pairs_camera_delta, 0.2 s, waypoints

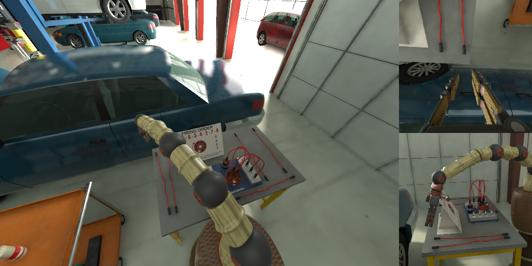R -405 51 1091, -12 47 87, -91 29 -29, 36. Base. Camera 1009, 1 -70 -72

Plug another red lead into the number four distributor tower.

position x=+1 y=+22 z=+23 rotation rx=-0.1 ry=-1.1 rz=-1.4 | base forward=+0 left=+1 turn_left=+0.0
